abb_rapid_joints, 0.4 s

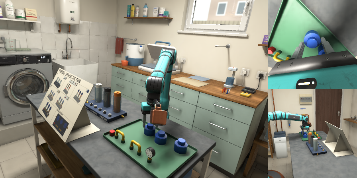R joints -67 7 96 0 77 -24, 317 615 916, 0 0 -100, -100 -2 0, 59. Base. Camera 528 1410 1378, -13 -94 -31, -99 11 7
MoveAbsJ [-67.4,7.1,96.1,0.0,76.5,-23.6], vmax, fine, tool0;
g_MoveTo 58.7;
Set_base [0.0,0.0,0.0];

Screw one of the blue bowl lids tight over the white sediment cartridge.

MoveAbsJ [-67.3,7.2,96.1,0.1,76.6,-23.6], vmax, fine, tool0;
g_MoveTo 24.5;
Set_base [-0.1,0.2,0.0];
